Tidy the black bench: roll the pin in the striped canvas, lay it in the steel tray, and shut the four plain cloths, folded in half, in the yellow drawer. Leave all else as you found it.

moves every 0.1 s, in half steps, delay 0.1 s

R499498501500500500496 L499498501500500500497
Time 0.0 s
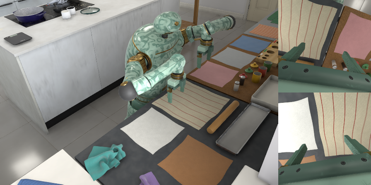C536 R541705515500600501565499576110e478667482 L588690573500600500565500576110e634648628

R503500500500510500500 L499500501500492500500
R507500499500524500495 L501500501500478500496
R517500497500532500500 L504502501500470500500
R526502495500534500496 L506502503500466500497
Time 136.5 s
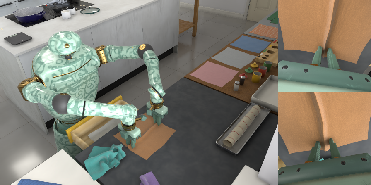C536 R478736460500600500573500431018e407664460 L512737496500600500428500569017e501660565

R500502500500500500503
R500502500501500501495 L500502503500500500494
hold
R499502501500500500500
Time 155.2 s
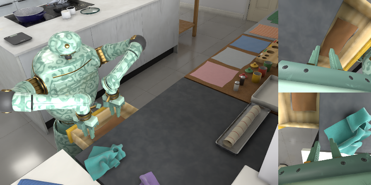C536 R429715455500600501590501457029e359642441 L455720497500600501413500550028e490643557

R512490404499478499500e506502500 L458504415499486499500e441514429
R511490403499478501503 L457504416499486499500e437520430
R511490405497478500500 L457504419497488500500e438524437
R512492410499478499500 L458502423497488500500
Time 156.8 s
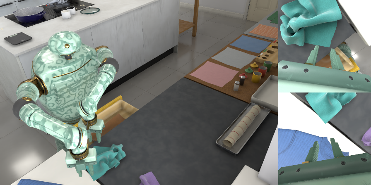C536 R436711401500600500599500511035e375653441 L433723456500600500402500520034e454657525

hold
hold
hold
L500508500
L499518499500498500500
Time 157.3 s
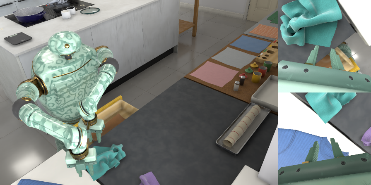C536 R436711401500600500599500512035e375653441 L433722456500600500402500520034e454657525

L499532496500496500500e503526497
L499540496499496499500e507540493
L499540496500496500500e506542494
L499534499500496500500e504538493
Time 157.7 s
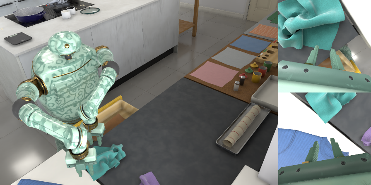C536 R436711401500600500599500511035e375653441 L433729455500600500402500518034e455662524

L499524499
L500518500
L499512501
L499510501
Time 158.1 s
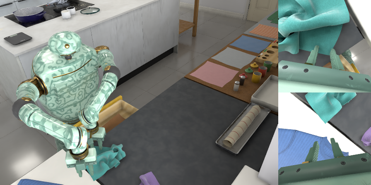C536 R436711401500600500599500511035e375653441 L433735455500600500401500516034e455668523

L500506500
L500504500
L499502501
hold
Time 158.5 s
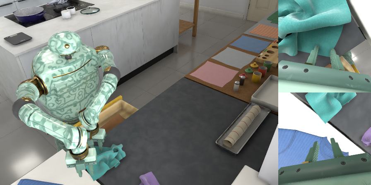C536 R436711401500600500599500511035e375653441 L433737454500600500401500517034e455669523

hold
L501502501500500500494
L503502500500500500490
L506502500
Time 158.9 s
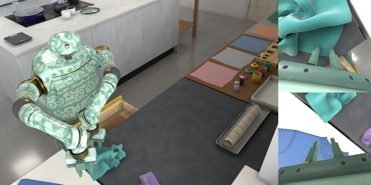C536 R436711401500600500599500511035e375653441 L433737454500600500401500517024e455669523

L506502500500500500494
L506502500
L506500500500500500496
L507502501
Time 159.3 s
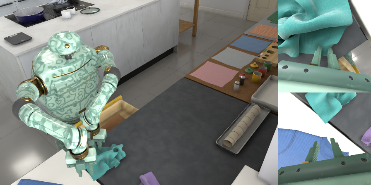C536 R436711401500600500599500511035e375653441 L434737454500600500401500517015e455669523

L506502500500500500497
L504500501
L504502501500500500494
L508502500500500500494
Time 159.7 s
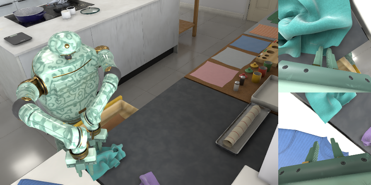C536 R436711401500600500599500511035e375653441 L435737454500600500401500517003e456669523

L510502499
hold
hold
hold
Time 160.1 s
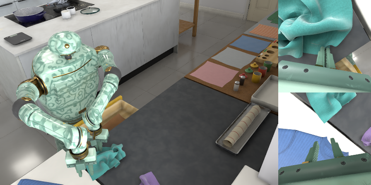C536 R436711401500600500599500511035e375653441 L436737454500600500401500517003e456670523

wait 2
L503494503
L506488506
L507484507
L507482510
L511488514500508500500
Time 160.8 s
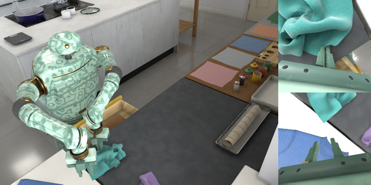C536 R436711401500600500599500511035e375653441 L437735455500600500401500517003e458668524

L517494517500516500500
L524496521500520500500
R500498503500502500500 L531498526500520500500
R500498508500512500500 L537498529500520500500
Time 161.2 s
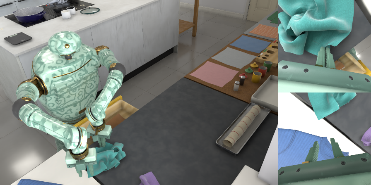C536 R436711401500600500599500511035e375653441 L441733458500600500403500526003e464665526

R498498516500522500500 L542498532500520500500
R497498528500526500500 L545498532500518500500
R495498538500526500500 L546498533500518500500
R495498547500526500500 L546498536500520500500
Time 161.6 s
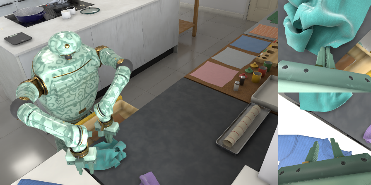C536 R436711404500600500600500498035e372652440 L450733464500600499408500540003e473663532

R495498552500528500500 L546498536500520500500
R495498555500528500500 L544498530501520499500
R497498554500526500500 L539498529503520500500
R495498549500526500500 L534498526501520501500
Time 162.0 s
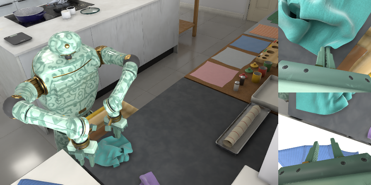C536 R435711414500600500598500478035e366648440 L460733471500600499415501553003e482661539

R497498542500528500500 L528498520500520500500
R497500531500528500500 L520500514500520500500
R497500520500524500500 L513500510500518500500
R498498510500516500500
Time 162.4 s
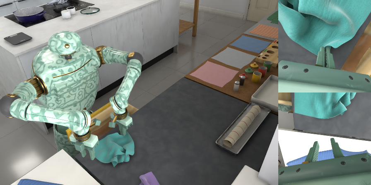C536 R434711423500600499591500459035e363647440 L466733475500600500424500565003e486660543

hold
hold
L500498500
hold
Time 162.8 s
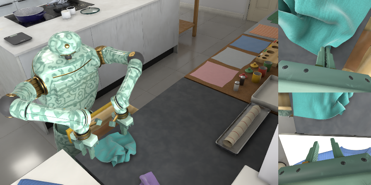C536 R434711424500600499588500452035e363647440 L467733476500600500427500569003e487660544

R500500506500502500500
R497506517500508500500 L499498501500492500500
R494512531500516500500 L499498501500484500500
R492520552500520500500 L500498503500482500500
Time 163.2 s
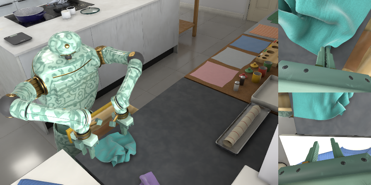C536 R434711426500600500587500450035e363647439 L467733476500600500426500567003e487660544

R492530569500520500500e490500498 L501500501500482500500
R489536581500520500500 L501500501500482500500
R488536585500520500500 L501498501500482500500
R488536585501520499500 L501498501499482499500
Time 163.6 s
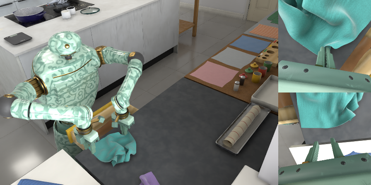C536 R432718439500600499578500438035e361647439 L468733476500600500417500556003e487661544

R489532575501520499500 L500498500499482499500
R492524555500520500500 L500498500500480500500
R495516535500518500500 L500498500500482500500
R497506520 L499500501500490500500
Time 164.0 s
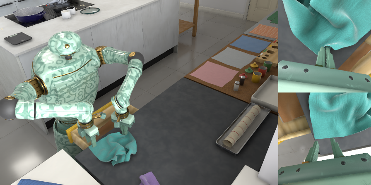C536 R430725454500600499568499427035e362649438 L468733476500600500410500544003e487661544

hold
hold
R500498500500502500500
hold
